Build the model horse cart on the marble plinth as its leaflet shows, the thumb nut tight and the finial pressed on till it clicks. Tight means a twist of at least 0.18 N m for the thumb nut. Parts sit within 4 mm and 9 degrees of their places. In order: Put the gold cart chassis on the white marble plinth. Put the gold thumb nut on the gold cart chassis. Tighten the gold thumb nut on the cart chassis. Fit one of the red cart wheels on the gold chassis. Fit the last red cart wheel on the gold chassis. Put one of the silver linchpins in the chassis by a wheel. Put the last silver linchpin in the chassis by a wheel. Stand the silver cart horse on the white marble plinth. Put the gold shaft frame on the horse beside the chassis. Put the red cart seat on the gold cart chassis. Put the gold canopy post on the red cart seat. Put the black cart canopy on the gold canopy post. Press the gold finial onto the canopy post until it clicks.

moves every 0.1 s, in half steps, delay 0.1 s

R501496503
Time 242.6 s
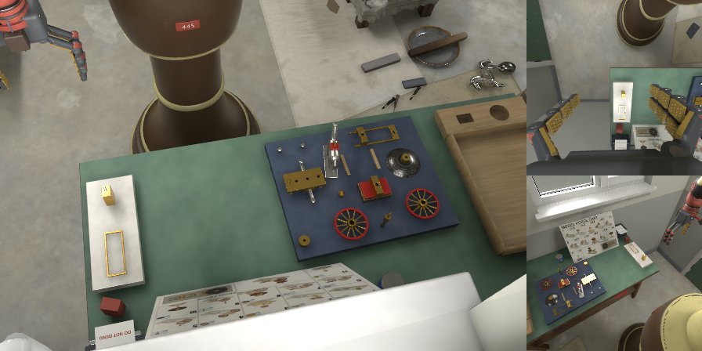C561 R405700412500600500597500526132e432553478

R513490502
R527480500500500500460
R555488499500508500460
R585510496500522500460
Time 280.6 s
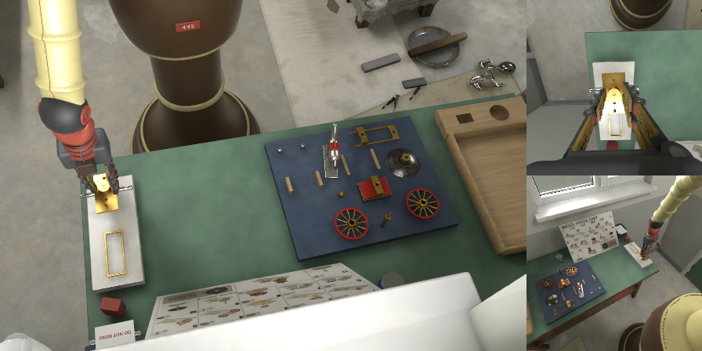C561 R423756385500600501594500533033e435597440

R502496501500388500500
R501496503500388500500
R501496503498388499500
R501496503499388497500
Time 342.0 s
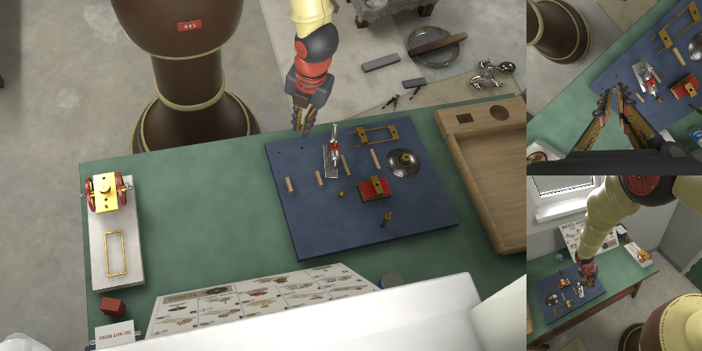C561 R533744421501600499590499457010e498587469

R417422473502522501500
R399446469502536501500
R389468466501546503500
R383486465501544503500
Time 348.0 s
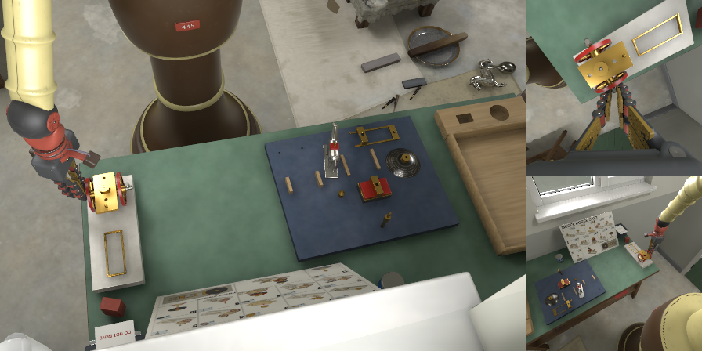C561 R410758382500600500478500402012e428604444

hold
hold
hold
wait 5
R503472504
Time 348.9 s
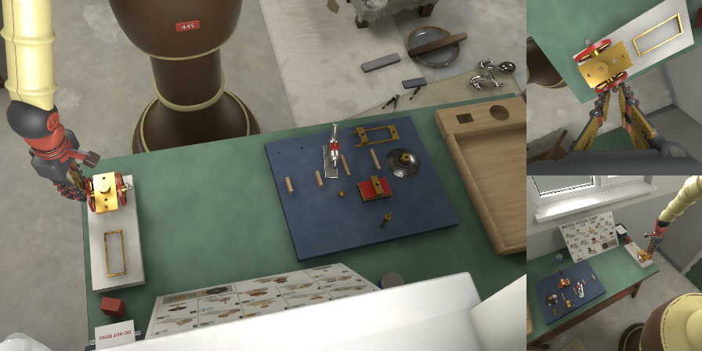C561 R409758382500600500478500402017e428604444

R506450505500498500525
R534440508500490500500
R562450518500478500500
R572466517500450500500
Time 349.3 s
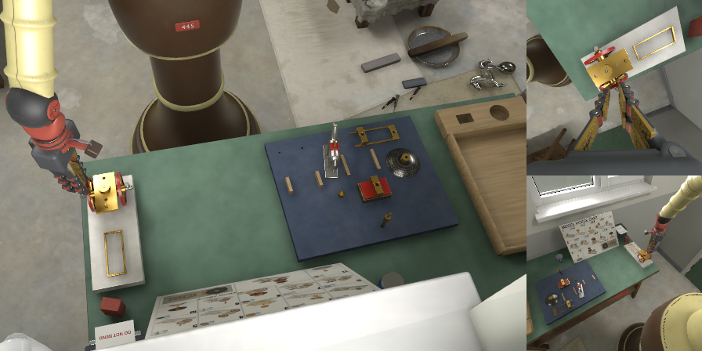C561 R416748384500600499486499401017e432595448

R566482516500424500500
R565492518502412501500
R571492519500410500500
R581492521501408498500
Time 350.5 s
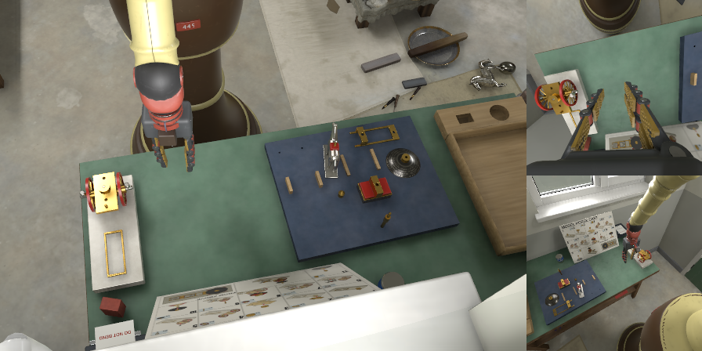C561 R470744396500600500597500523042e463587453

R592494522500410500500
R592494522500410500500
R591494524501408498500
R591494524501408498500
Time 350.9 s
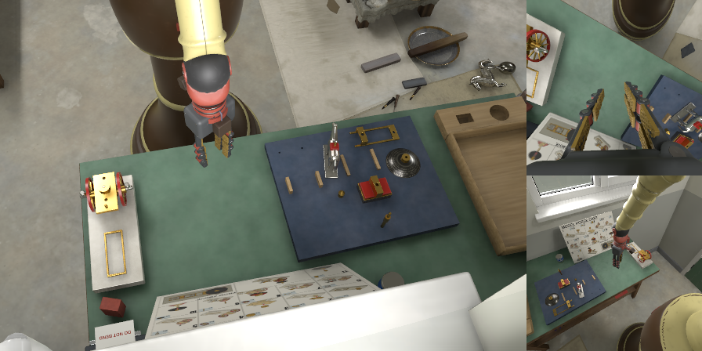C561 R490743400499600500562501578042e474586456

R591494524501410498500
R592492522501410498500
R590492521501410498500
R590494521501408498500
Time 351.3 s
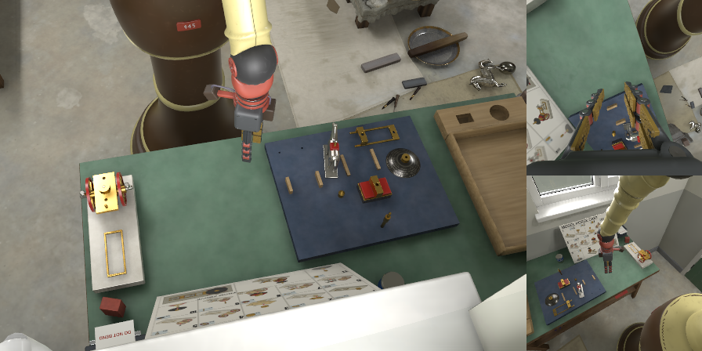C561 R509743405499600500500500600042e486586459

R590494521501408498500
R589494523501410498500
R587494522502410496500
R580494519502410496500
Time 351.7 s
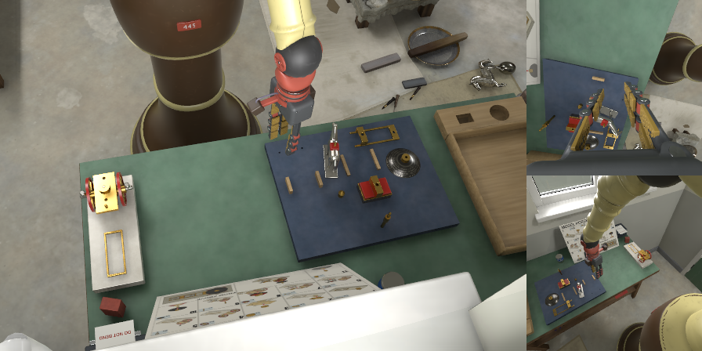C561 R529742409499600500438499579042e496588462

R570496518501410498500
R560496515499408497500
R554496514499412497500
R557498516501428498500
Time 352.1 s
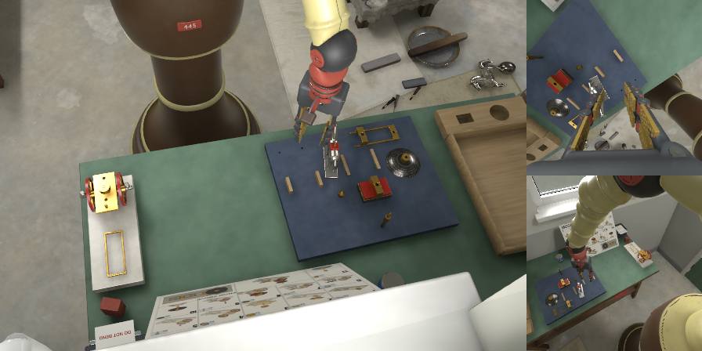C561 R543742412499600500403499524042e504590464

R563502517501446498500
R557510516501470498500
R544512511
R521508506
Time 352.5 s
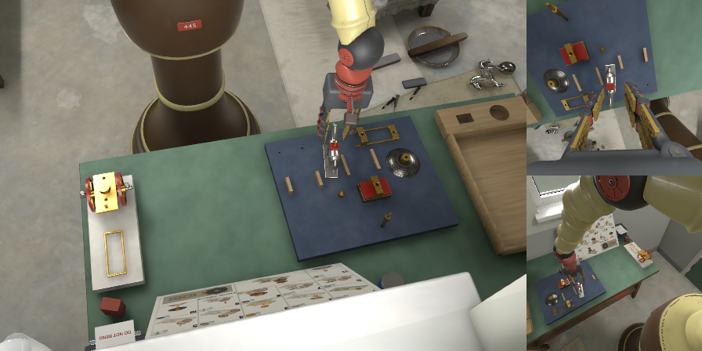C561 R554744415499600500400499498042e509593465

hold
R496496503
hold
hold
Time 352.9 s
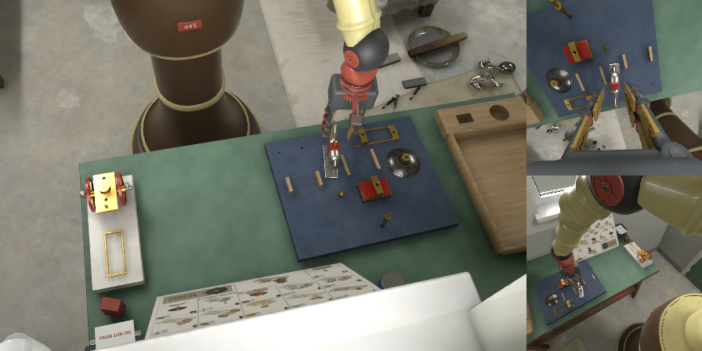C561 R556745415500600500400500499042e511594465

hold
R497498501
R496498500
hold
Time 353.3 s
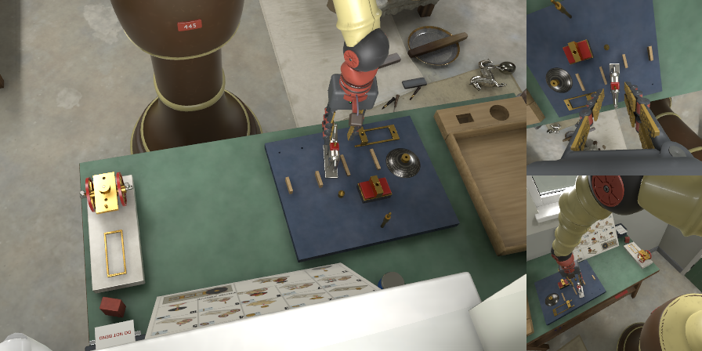C561 R556745415500600500400500499042e511594465

Re501512503
hold
hold
R496514503
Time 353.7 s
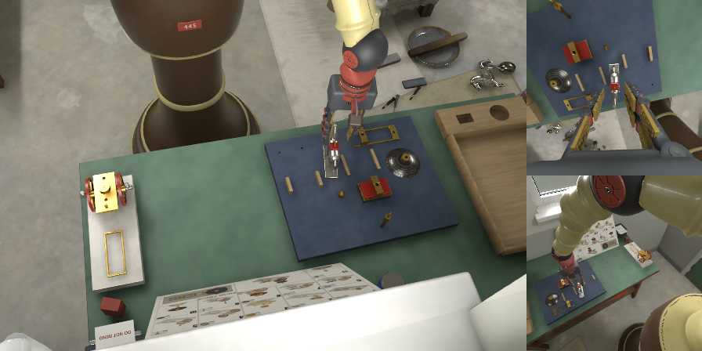C561 R556745415500600500400500499042e511595466

R496532503
R495544502
R498542499
R496542503
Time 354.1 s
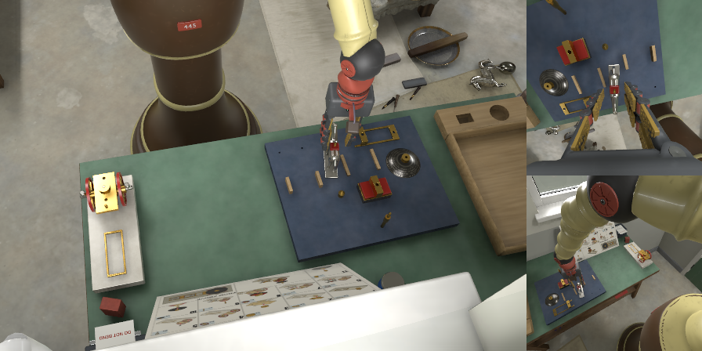C561 R556754415500600501400500499042e513601463

R498534504
R496518503
R496504503
hold
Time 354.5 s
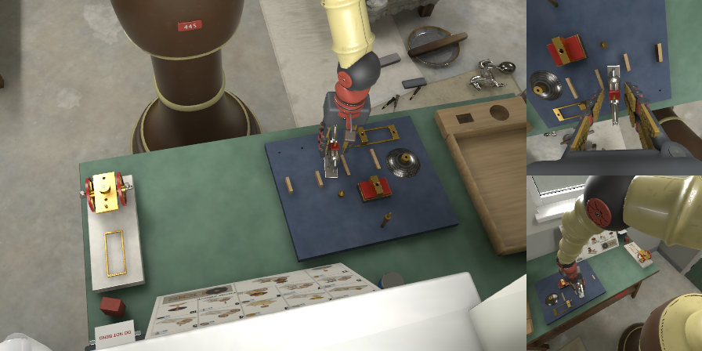C561 R556759415500600500400500499042e514605462

R497496501498500499470
hold
hold
hold
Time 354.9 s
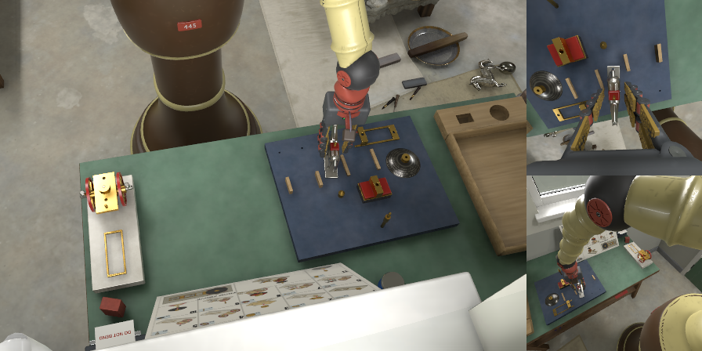C561 R556759415500600500400500499039e514605462

hold
hold
hold
hold
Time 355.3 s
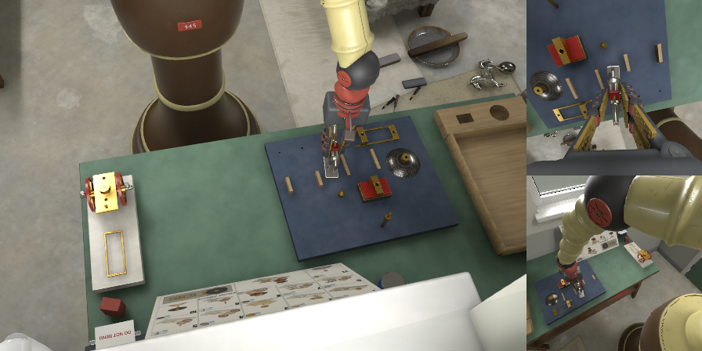C561 R556759415500600500400500499024e514605462

hold
hold
hold
hold
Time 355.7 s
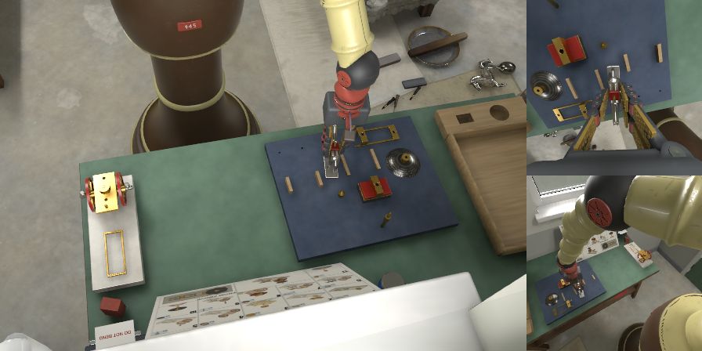C561 R556759415500600500400500499024e514605462

hold
hold
hold
R496494503
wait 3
R490472497
R479450492500502500500
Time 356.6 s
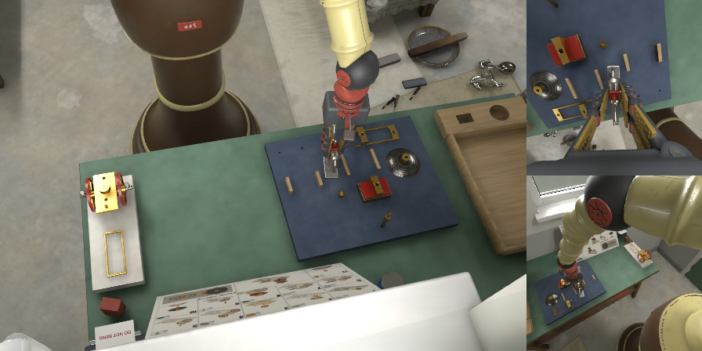C561 R555759415500600500400500499024e513603462

R454440476500512500500
R425446466502526501500
R412462457500554500500
R411478455500578500500
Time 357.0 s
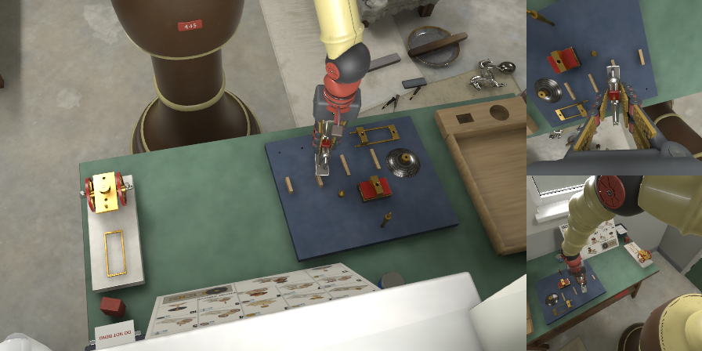C561 R544748410500600500401500513024e504595461

R403490453499586502500
R394492448499584502500
R387494444499580502500
R385494444500578500500
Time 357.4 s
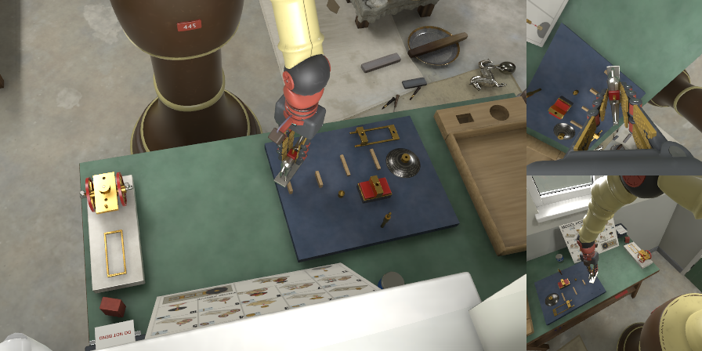C561 R523747399500600500426500568024e491593454

R385496444500576500500
R386496442499576502500
R386496442501576503500
R386494442499576502500
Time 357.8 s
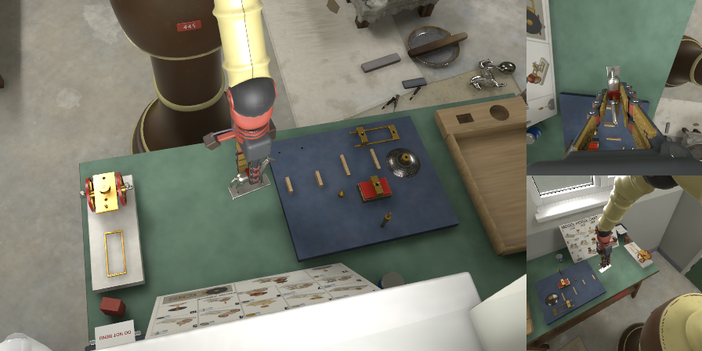C561 R499747387500600500474500597024e478595447

R385494444499576502500
R385494444499576502500
R385494444499576502500
R385496444499576502500
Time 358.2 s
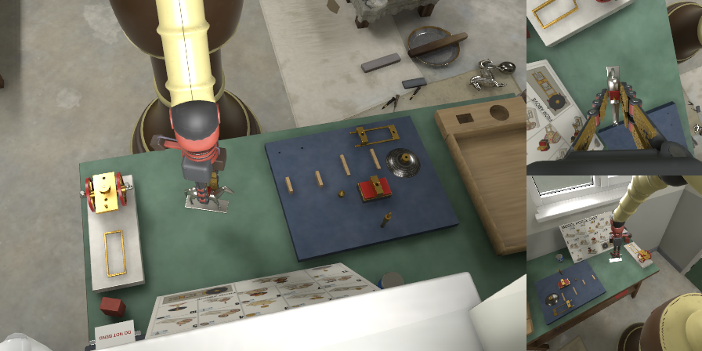C561 R475747375500600501529499596024e464598441

R386496442499576502500
R389496445499578502500
R397496447497584501500
R406500452497586501500
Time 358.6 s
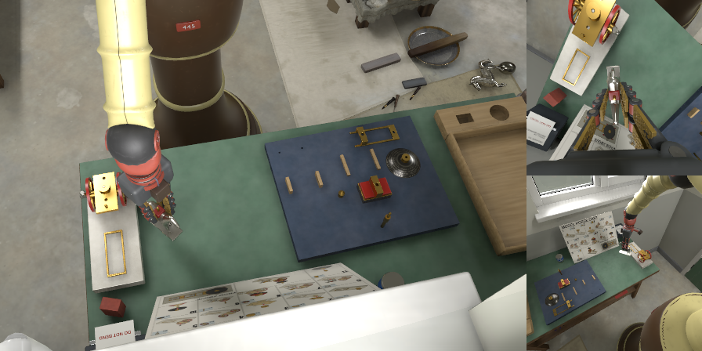C561 R454747364501600501571499570024e454602437

R414508458499570502500
R422514460499550502500
R441524470499526502500
R464528482
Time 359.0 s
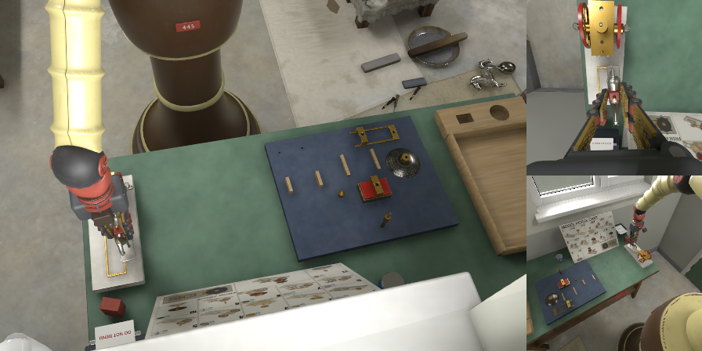C561 R433750353501600501597499523024e441613432

R487518495
hold
hold
hold
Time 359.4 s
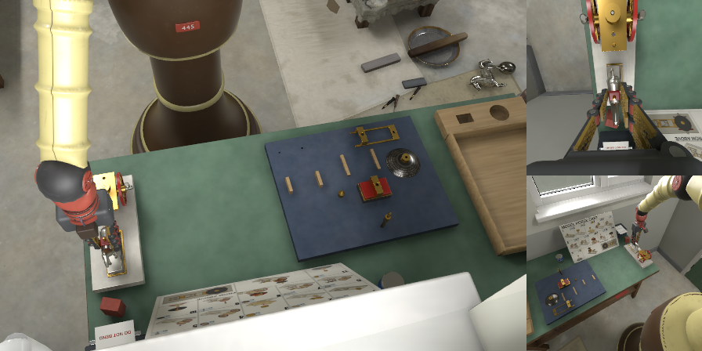C561 R430754351500600500598500522024e440615431

hold
hold
R502496501
R504496502
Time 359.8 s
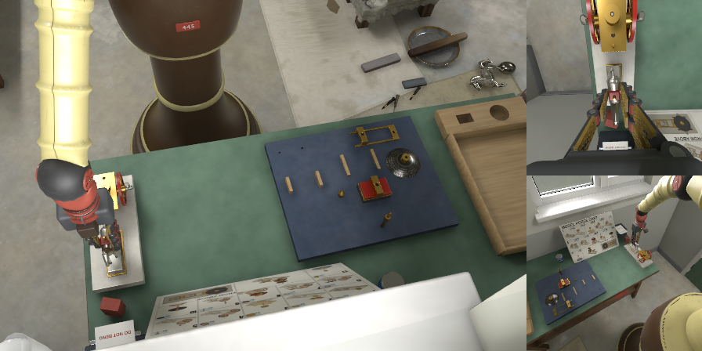C561 R430754351500600500598500522024e440616431

Re504518502
hold
hold
hold
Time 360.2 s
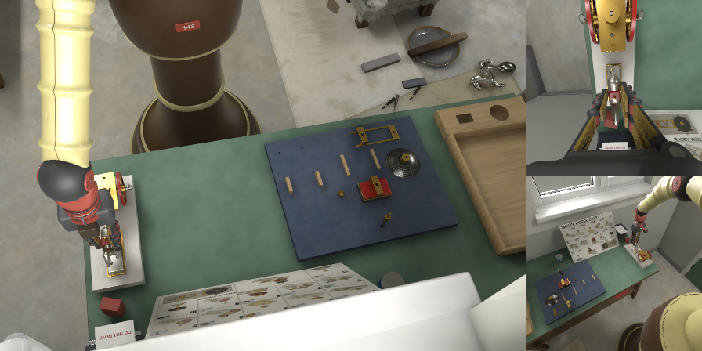C561 R431755351500600500597500522024e441616431

R501494503498502499500
R503496504498504499500
R502498505498504499500
R502500505
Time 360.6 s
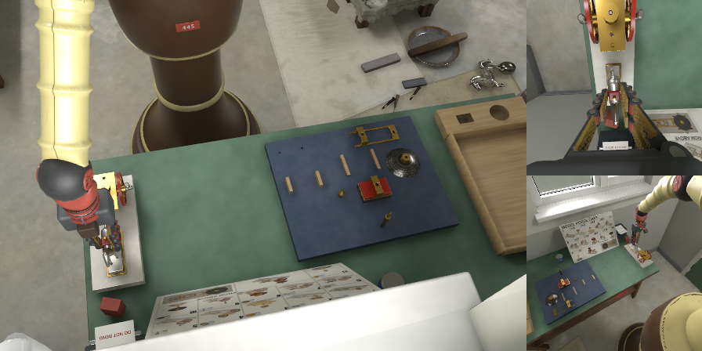C561 R431755351501600500598499520024e440616431

R501502503
R501504503
R501504503
R501504503
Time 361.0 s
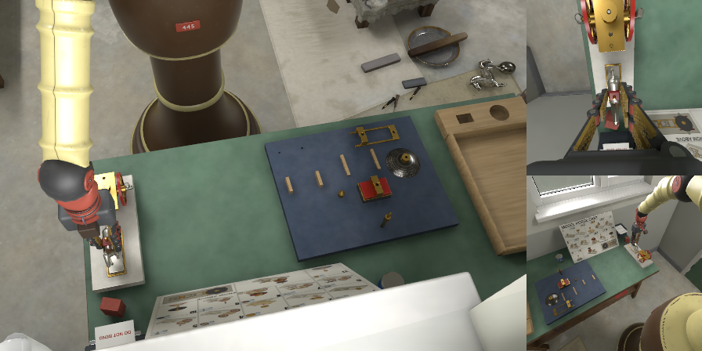C561 R431757352501600499598499520024e440617431

R501502503
R501502503
R501504503
hold
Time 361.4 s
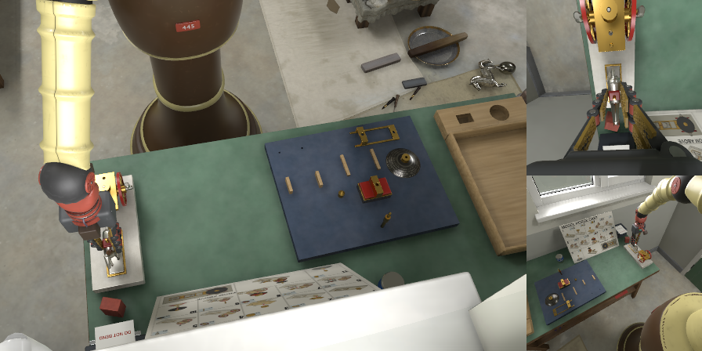C561 R431758351501600500598499520024e440618431

R501494503
hold
hold
hold
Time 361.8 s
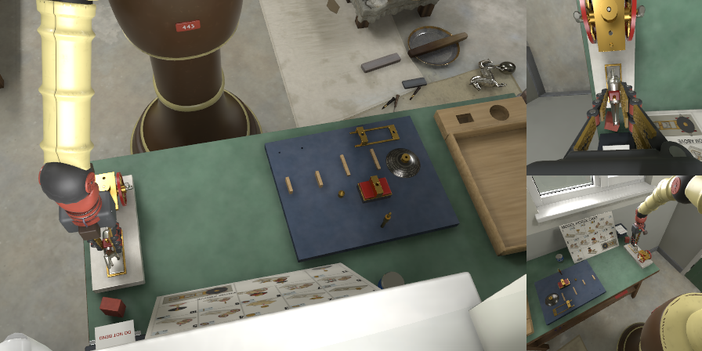C561 R431758351501600500598499520024e440618431

hold
hold
R503496504500500500515
hold
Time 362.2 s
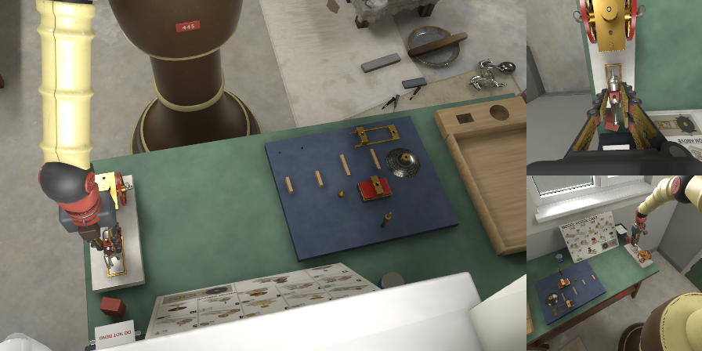C561 R431758351501600499598499520024e440618431

hold
hold
R500496504
hold
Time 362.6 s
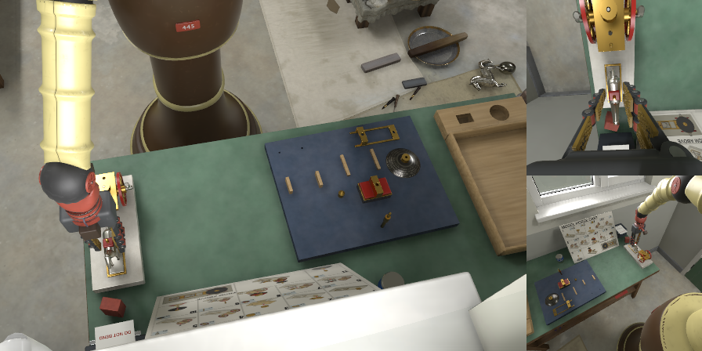C561 R431758352501600499598499520039e440618431

hold
hold
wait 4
R503472504
R506448505500500500519
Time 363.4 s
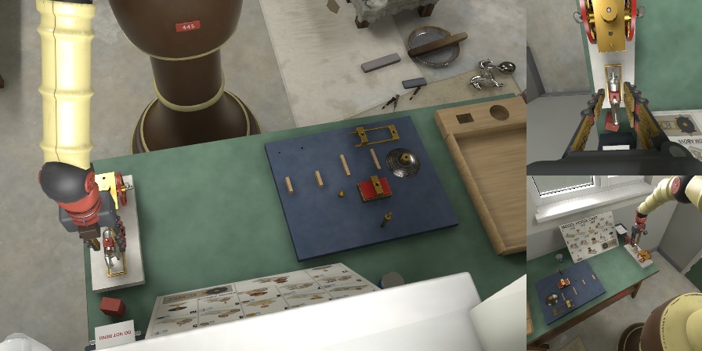C561 R431758352501600500598499520039e440618431

R529434517
R558444536500504500500
R587464549500520500500
R602486555503536499500
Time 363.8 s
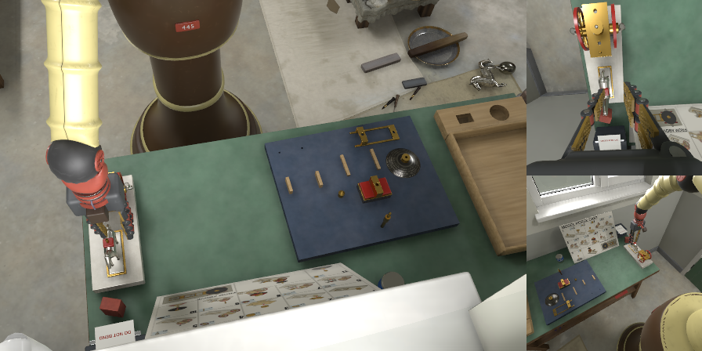C561 R441745358501600498599499514044e446604436

R609502560503540499500
R607506559502536501500
R607506559500532500500
R607506559501530498500
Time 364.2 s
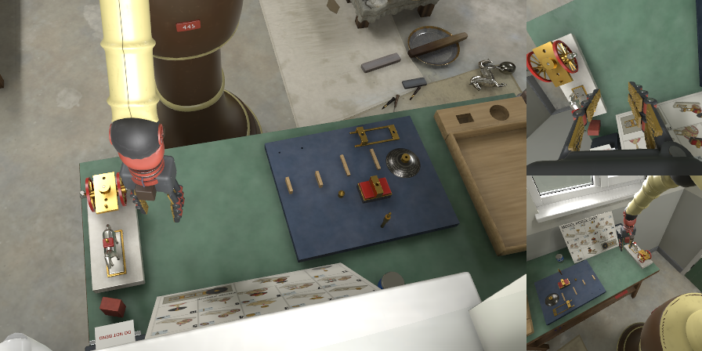C561 R464747369500600499599500487058e459599441

R606506561501530498500
R606508561501530498500
R607508559501530498500
R605508558501530498500
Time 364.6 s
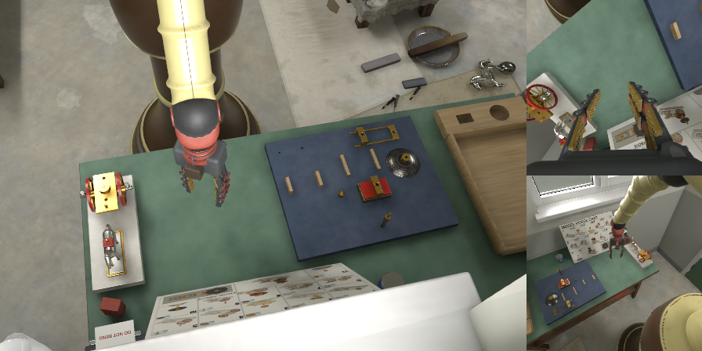C561 R487749382500600499594500466058e473596445

R603506557501530498500
R604506560501530498500
R604508560501530498500
R603508557501530498500
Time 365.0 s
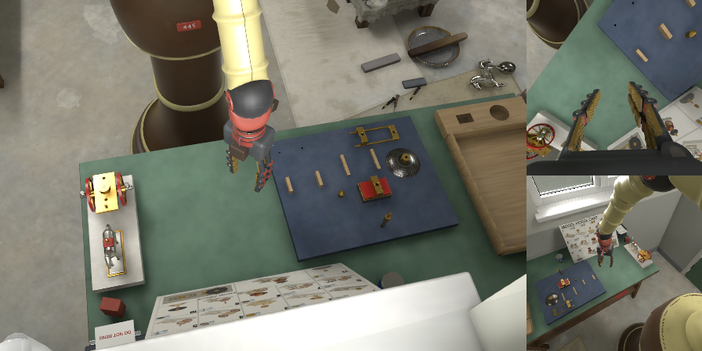C561 R510751394499600499584500446058e487596451

R602508559501530498500
R602508559501530498500
R603506557501530498500
R603506557501530498500
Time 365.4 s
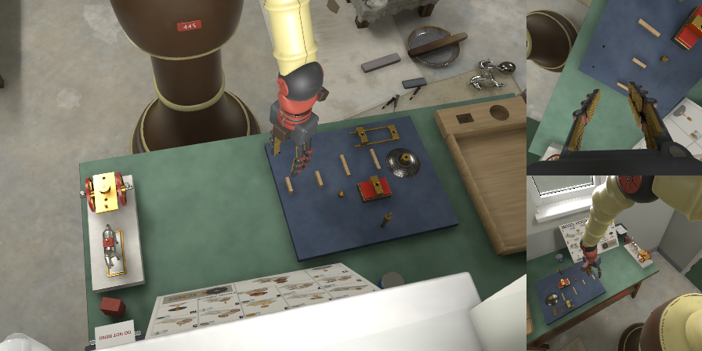C561 R532754406499600499570500428058e500597457

R605506558501530498500
R605508558501530498500
R603508557501530498500
R603506557499530497500
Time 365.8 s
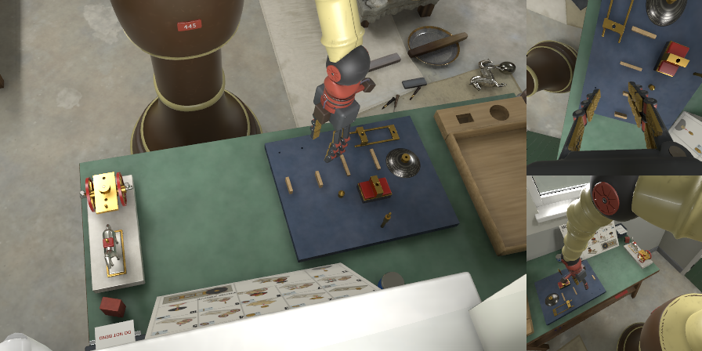C561 R555756418498600500552500415058e514601464

R603506557499538497500
R603508557501546498500
R599512557501536498500
R593516552501522498500
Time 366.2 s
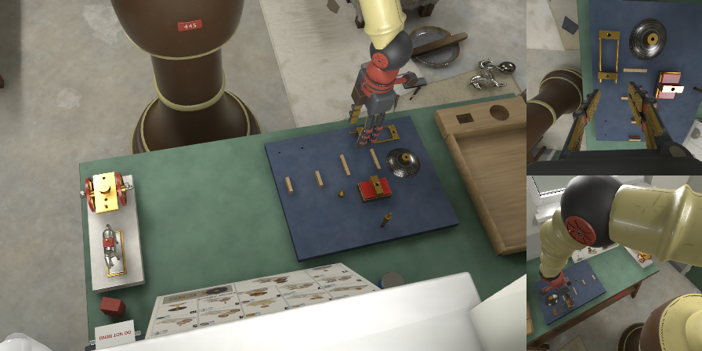C561 R577759430498600500527500404058e527607471

R568520539
R542518524
R516510513500500496500
R503500504
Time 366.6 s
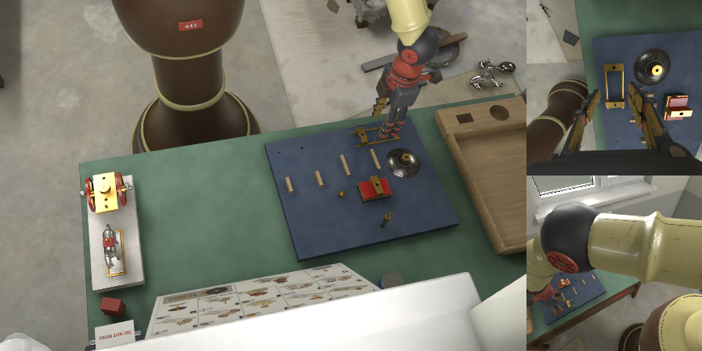C561 R588763436499600500522500403058e533612475

hold
R497496501500500500500
hold
hold
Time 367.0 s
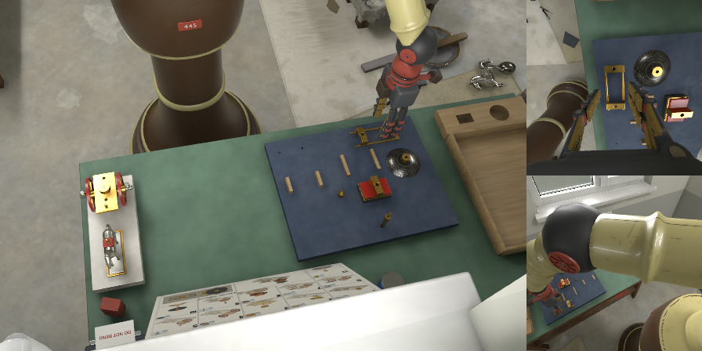C561 R588763436499600500522500403058e533612475

hold
hold
R494496499
R492496498
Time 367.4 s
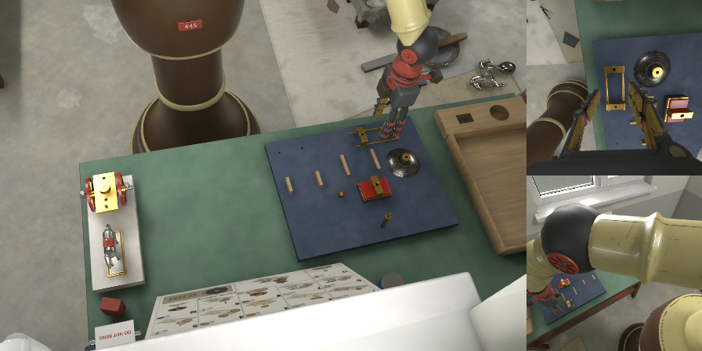C561 R588763436499600500522500403058e533612474

hold
hold
R496498503
R499514502
